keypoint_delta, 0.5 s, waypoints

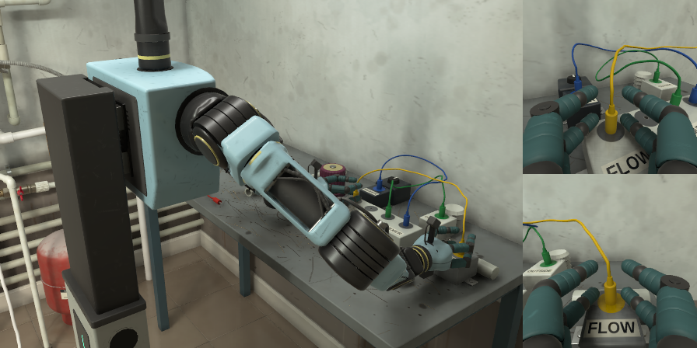R 439 577 995, 83 4 56, 56 1 -83, 25, tips 18 -20 131, 19 20 131, -19 21 131, -19 -21 131. L 249 575 1287, 99 3 16, 16 -3 -99, 25, tips 19 21 131, 19 -21 131, -19 -21 131, -19 20 131. Base. Camera 1511, -1 38 93, 100 2 0

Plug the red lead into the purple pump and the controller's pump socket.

R480482491487517509487515520t500499500i500499500m500499500r500500500 L475485510497510489504508481t500499500i500501500m500500500r500499500 B500500500
